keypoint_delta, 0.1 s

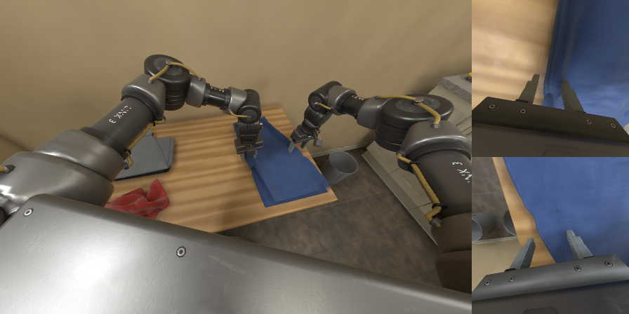R 295 608 463, -7 100 -2, -93 -7 -36, 63. L 59 604 407, 7 100 1, 97 -7 23, 44. Base. Head 12 56. Camera 1443, 0 83 56, 100 0 0

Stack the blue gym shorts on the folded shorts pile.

R499507500502501499502501499 L501508499500500502500501502 B500500500 E500499
